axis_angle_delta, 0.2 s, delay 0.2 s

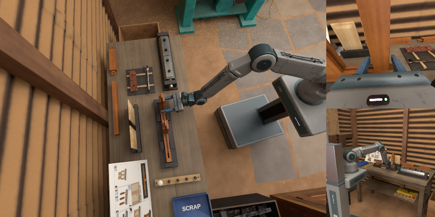R 844 -180 113, 96 -15 -24, -15 -99 0, 62. Base. Camera 923 119 1072, -8 -28 -96, -96 28 0

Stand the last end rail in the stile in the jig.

position: -1.4 0.2 0.4; rotation: -0.80 -0.25 -0.55 0.1
base: 0.0 0.0 0.0
